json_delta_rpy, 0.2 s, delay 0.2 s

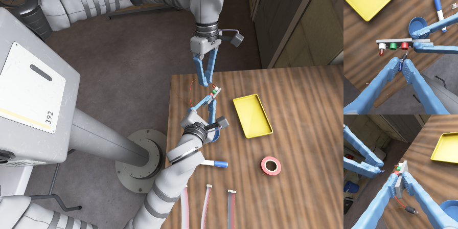R 543 27 127, 38 81 -45, 63 -58 -52, 7. L 538 97 154, -8 -39 -92, -70 -64 33, 7. Camera 493 -245 685, -14 39 -91, 98 -7 -18

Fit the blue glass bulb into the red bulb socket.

{"right": {"grip": 0.00}, "left": {"position": {"x": 7.0, "y": -9.3, "z": -5.5}, "rotation": {"roll": 0.1, "pitch": 0.3, "yaw": 0.1}, "grip": 0.04}}
